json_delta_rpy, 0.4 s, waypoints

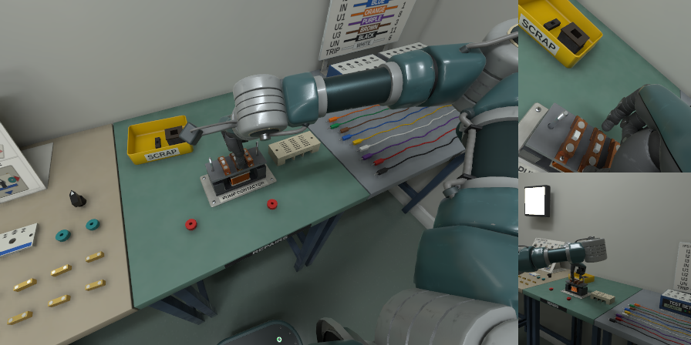R 482 -85 99, 1 1 -100, 99 12 1, 29, tips 15 16 124, 14 76 126, 6 45 62, -10 43 56, -22 42 51. Base. Camera 125 -28 483, 59 -20 -78, -32 -95 0

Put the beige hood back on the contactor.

{"arm": {"position": {"x": 9.7, "y": -39.6, "z": 21.1}, "grip": 0.52, "thumb": {"thumb_x": 0.0, "thumb_y": -13.1, "thumb_z": 0.0}, "index": {"index_x": 1.0, "index_y": 14.5, "index_z": 0.0}, "middle": {"middle_x": 0.0, "middle_y": -0.8, "middle_z": 8.7}, "ring": {"ring_x": 0.1, "ring_y": -2.9, "ring_z": 5.6}, "little": {"little_x": 0.5, "little_y": -1.9, "little_z": 5.4}}, "base": {"forward": -0.1, "left": 0.1, "turn_left": 0.0}}
